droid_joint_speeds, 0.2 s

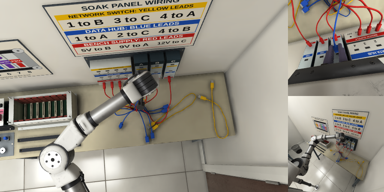R joints -22 103 81 91 95 89 119, 800 -240 201, 34 -4 -94, 15 99 1, 15. Torso joints 602. Base. Camera 491 -165 1189, 24 -6 -97, -25 -97 0

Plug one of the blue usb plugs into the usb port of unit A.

[0.05, 0.00, 0.02, -0.12, 0.01, -0.01, 0.07, 1.00, 0.000, 0.000, 0.000, 0.00]
